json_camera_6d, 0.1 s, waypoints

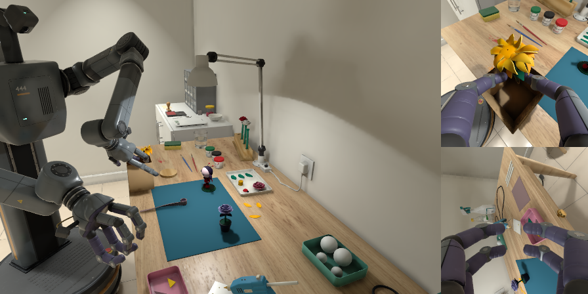R -203 244 664, 78 61 -15, -47 73 50, 29, tips 22 -24 156, 22 24 156, -22 25 157, -22 -25 156. L -342 72 1178, 30 46 83, 89 17 -41, 28, tips 23 23 176, 22 -23 176, -22 -101 170, -22 100 170. Camera 599, 1 -93 -36
{"right": {"position": [-0.203, 0.244, 0.664], "rotation": [-0.418, 0.321, -0.850, -0.466, 0.727, 0.504], "gripper": 0.029, "thumb": [0.022, -0.024, 0.156], "index": [0.022, 0.024, 0.156], "middle": [-0.022, 0.025, 0.157], "ring": [-0.022, -0.025, 0.156]}, "left": {"position": [-0.342, 0.072, 1.178], "rotation": [0.335, -0.869, 0.364, 0.894, 0.171, -0.415], "gripper": 0.028, "thumb": [0.023, 0.023, 0.176], "index": [0.022, -0.023, 0.176], "middle": [-0.022, -0.101, 0.170], "ring": [-0.022, 0.100, 0.170]}}

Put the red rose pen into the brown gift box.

{"right": {"position": [-0.203, 0.243, 0.665], "rotation": [-0.418, 0.321, -0.850, -0.466, 0.727, 0.504], "gripper": 0.029, "thumb": [0.022, -0.024, 0.156], "index": [0.022, 0.024, 0.156], "middle": [-0.022, 0.026, 0.157], "ring": [-0.022, -0.025, 0.156]}, "left": {"position": [-0.347, 0.065, 1.165], "rotation": [0.337, -0.867, 0.367, 0.894, 0.173, -0.414], "gripper": 0.027, "thumb": [0.023, 0.024, 0.175], "index": [0.022, -0.023, 0.176], "middle": [-0.022, -0.100, 0.171], "ring": [-0.022, 0.101, 0.170]}}
